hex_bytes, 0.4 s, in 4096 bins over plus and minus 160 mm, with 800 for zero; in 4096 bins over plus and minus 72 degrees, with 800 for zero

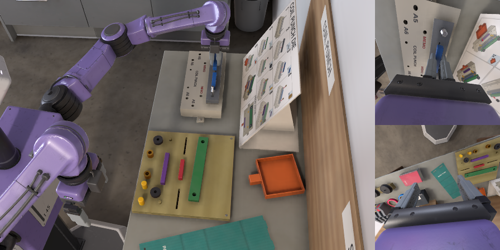R -250 794 389, 1 100 1, 23 -1 97, 94. L 41 1060 1051, 0 100 0, 99 0 -11, 12. Base. Camera 1148, -5 81 59, 100 6 0

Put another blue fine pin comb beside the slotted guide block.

8008008008008008000007F87F786B800800800FFF800800800
